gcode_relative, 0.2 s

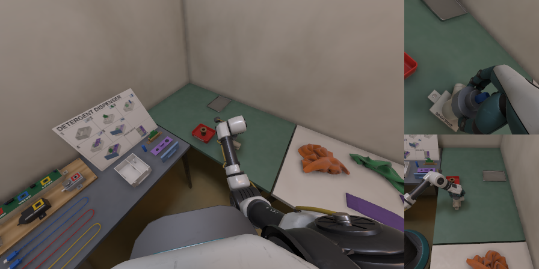R 546 -288 92, 0 1 -100, 82 -58 0, 48, tips 14 14 124, 24 78 125, 6 78 125, -10 42 56, -21 41 51. Base. Camera 70 -17 719, 63 -11 -77, -17 -98 0

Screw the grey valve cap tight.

G91 G1 X0.4 Y-0.1 Z-0.1 A0.0 B0.3 C-23.1 S33.8
